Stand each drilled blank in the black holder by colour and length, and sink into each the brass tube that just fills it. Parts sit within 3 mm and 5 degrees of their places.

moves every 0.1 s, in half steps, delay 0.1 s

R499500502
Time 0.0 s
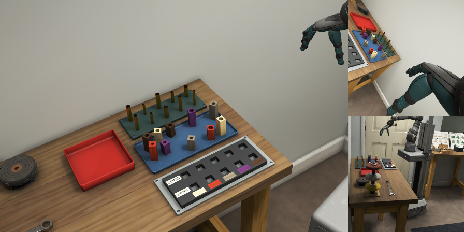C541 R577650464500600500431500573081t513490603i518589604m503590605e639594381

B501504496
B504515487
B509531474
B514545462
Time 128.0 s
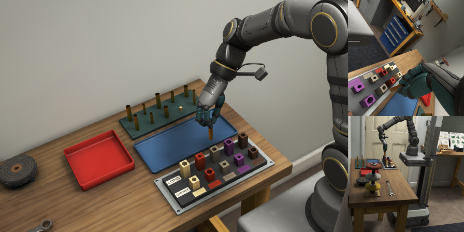C541 R509677437497600500426498433005t513530605i520547605m506547605e561590399

R501516496
hold
R502504501t501503499
hold
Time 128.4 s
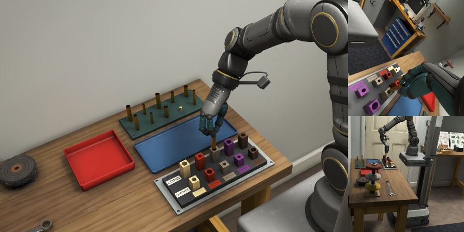C541 R509680435497600500427497431005t513530605i520547605m506547605e561590400

hold
hold
hold
hold
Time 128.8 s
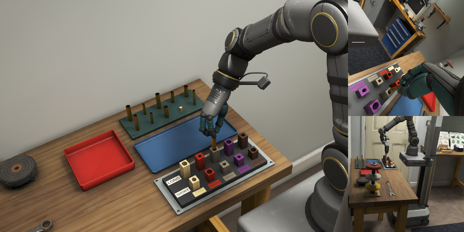C541 R510680435497600499427497431005t513530604i520547605m506547605e561590400

hold
R499500502502498501500
R499502502504498500500
R500504500507500499500
R502504501507500499500
hold
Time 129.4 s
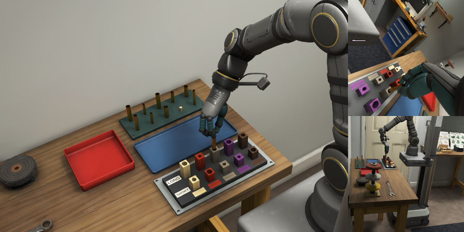C541 R510681435497600502428500431005t513530604i520547605m506547605e561590399

hold
R500500500
R500502500
hold
hold
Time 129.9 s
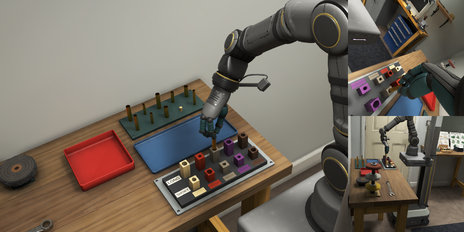C541 R510681435497600504428501431005t513530604i520547605m506547605e561590399

hold
R501502503
R501504503
R501506503
R501508503
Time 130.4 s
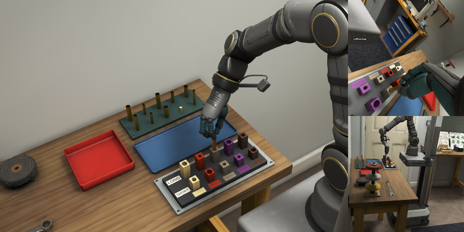C541 R510682435497600504428501431005t513530604i520547605m506547605e561590399

R500510500
R500510500
hold
hold
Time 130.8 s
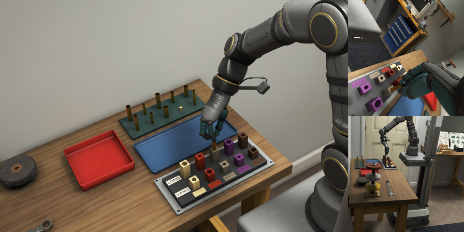C541 R510684435497600504428501431005t513530604i520547605m506547605e560590400

hold
R501506503
R501512503
R502524501
R500530500
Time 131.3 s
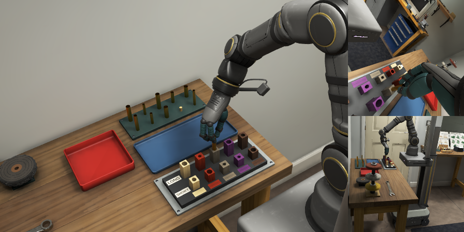C541 R510685435497600504428501431005t513530604i520547605m506547605e560591401

R500534500
R499532502
R502526501
R502518501
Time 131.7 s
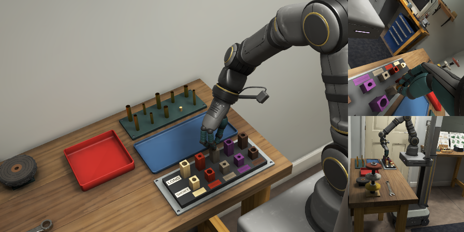C541 R510691435497600503428501431005t513530604i520547605m506547605e559592404

hold
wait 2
Rt500502499
R499496502t500501500i500499500m500499500
Rt500499500i500501500m500501500
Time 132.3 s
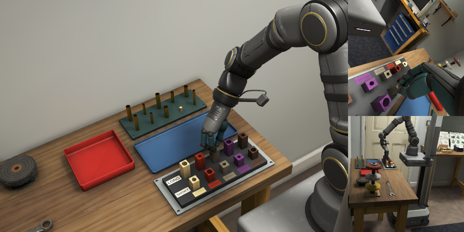C541 R510693435497600504428501431005t513530604i520547605m506547605e558593405

R499492502t500499500i500502500m500502500
R500482504500502500500t500498500i500503500m500503500
R499470513500504500500t500497500i500503500m500503500
R494462547500512500500t500494500i500507500m500507500
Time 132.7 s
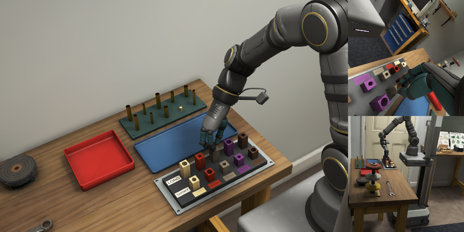C541 R509691435497600504427501431009t513528604i521549605m506549606e558592404

R487460585498522499500t500493500i500508500m500508500
R482468624496534499500t500495500
R478480644496540499500
R476492656498542499500
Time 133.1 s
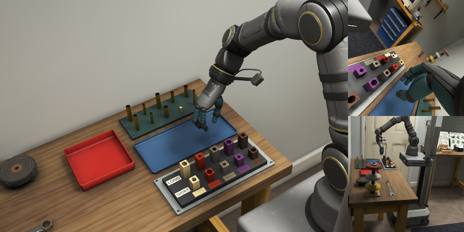C541 R507684451499600503418500442023t513522604i521557605m506557606e558594407

R475500658498542499500e469566578
R476506656498542499500
R477514648498542499500i499500500
R479522627500536500500
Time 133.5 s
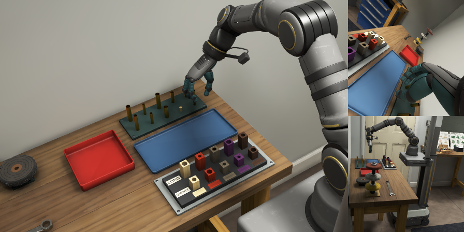C541 R503684478500600500406500465024t513521604i521557606m506558606e553605421

R485528602499528502500
R490530563501518503500
R496528531
R498518510502504501500
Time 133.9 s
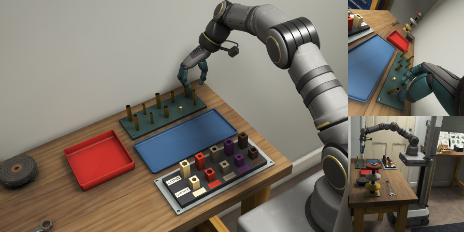C541 R500690495500600500402500481024t513521604i520557605m506558606e550621432

R499510502
hold
hold
hold
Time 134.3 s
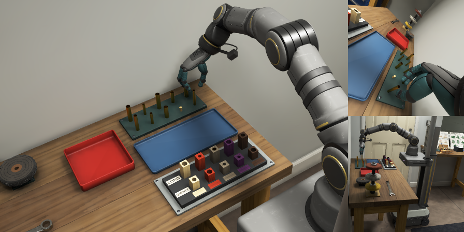C541 R500691495500600500402500481024t513521604i520557606m506558606e550622433

hold
R503508499t500505500i500494500m500494500
R503518499
R503524499i500494500m500494500
R501522498t500504500i500494499m500494499
Rt500504500i500494500m500494500
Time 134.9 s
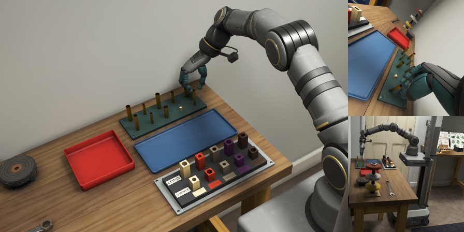C541 R500694495500600500402500481014t513525604i520552606m506552606e550622433

R500506500i500495500m500494500
Rt499504500i500495500m500495500
Rt499504500i500494500m500494500
Rt500504500
